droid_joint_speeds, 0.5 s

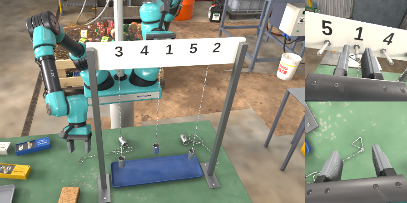R joints 6 36 94 139 -27 43, 689 -265 57, 42 -4 -90, -31 -94 -11, 60. L joints -29 32 64 61 -27 99, 791 41 546, 99 -5 14, -5 -100 0, 26. Camera 1525 -184 910, -78 21 -60, 23 97 4

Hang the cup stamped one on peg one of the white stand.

[0.00, 0.00, 0.00, 0.00, 0.00, 0.00, 0.36, 0.03, 0.07, -0.13, 0.07, 0.05, -0.08, 0.78]
